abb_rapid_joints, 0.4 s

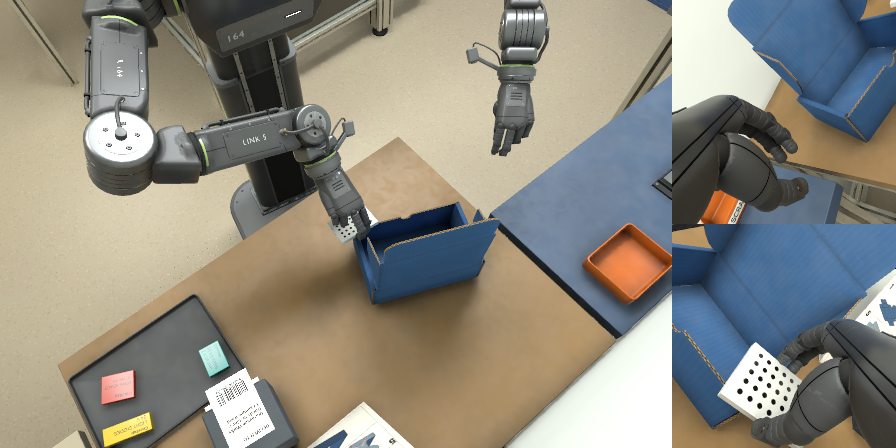R joints 87 24 -112 117 30 -77 104, 484 -12 121, 14 1 -99, 99 9 14, 51, tips 13 8 104, 20 71 105, 5 71 105, -9 35 47, -18 35 43. L joints 63 82 -78 116 77 -31 3, 488 299 160, 14 -9 -99, -83 53 -17, 22, tips 13 -22 104, 20 -57 105, 6 -57 106, -8 -34 55, -18 -33 50. Torso joints 801. Base. Camera 891 -197 938, -45 17 -88, 45 89 -6
T_ROB_R: MoveAbsJ [87.3,23.9,-112.1,116.7,30.3,-77.0,104.1], vmax, fine, tool0;
T_ROB_R: g_MoveTo 50.7;
T_ROB_R: Set_thumb [12.7,7.7,104.4];
T_ROB_R: Set_index [19.8,70.7,105.4];
T_ROB_R: Set_middle [5.5,71.2,104.9];
T_ROB_R: Set_ring [-8.7,35.1,47.0];
T_ROB_R: Set_little [-18.3,35.0,42.8];
T_ROB_L: MoveAbsJ [62.9,82.2,-78.2,115.6,77.4,-31.2,3.4], vmax, fine, tool0;
T_ROB_L: g_MoveTo 22.1;
T_ROB_L: Set_thumb [12.7,-22.0,104.2];
T_ROB_L: Set_index [20.1,-56.7,105.3];
T_ROB_L: Set_middle [5.6,-56.6,105.6];
T_ROB_L: Set_ring [-8.2,-33.8,55.2];
T_ROB_L: Set_little [-18.1,-32.9,49.9];
Set_torso [800.6];
Set_base [0.0,0.0,0.0];

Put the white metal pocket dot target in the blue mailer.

T_ROB_R: MoveAbsJ [85.2,6.3,-108.5,92.1,37.6,-67.4,94.1], vmax, fine, tool0;
T_ROB_R: g_MoveTo 36.2;
T_ROB_R: Set_thumb [14.4,30.1,101.3];
T_ROB_R: Set_index [18.7,56.6,104.1];
T_ROB_R: Set_middle [5.2,62.2,103.6];
T_ROB_R: Set_ring [-8.8,35.3,46.9];
T_ROB_R: Set_little [-18.0,35.0,42.7];
T_ROB_L: MoveAbsJ [62.8,82.2,-78.3,115.6,77.3,-31.0,3.4], vmax, fine, tool0;
T_ROB_L: g_MoveTo 22.2;
T_ROB_L: Set_thumb [13.0,-22.0,105.0];
T_ROB_L: Set_index [19.8,-57.2,105.4];
T_ROB_L: Set_ring [-8.2,-33.9,54.7];
T_ROB_L: Set_little [-17.9,-32.9,49.9];
Set_base [0.0,0.1,0.0];
